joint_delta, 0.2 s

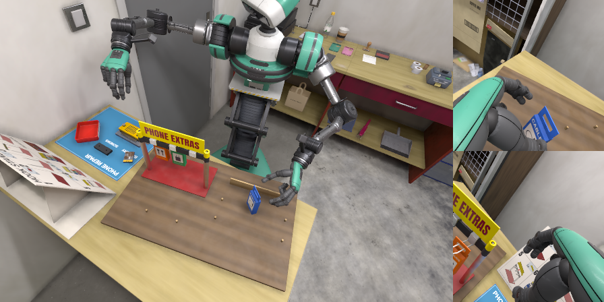R joints 124 78 -103 94 97 -49 0, 579 -384 320, 32 9 -94, 91 25 34, 55, tips 15 12 124, 24 82 125, 7 82 125, -10 40 66, -21 39 60. L joints 47 47 -41 92 45 -39 90, 666 184 138, 41 -75 -52, -85 -52 7, 68, tips 15 -6 125, 24 -88 126, 6 -88 125, -10 -40 66, -21 -39 60. Torso joints 285. Base. Camera 1121 112 808, -64 -13 -75, -30 95 8

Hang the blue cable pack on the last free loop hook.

R493501508479543496430501t500500500i500501500m500500500r500500500l500500500 L498498502502489496509499t500500500i500500500m500500500r500500500l500499499 B500500500
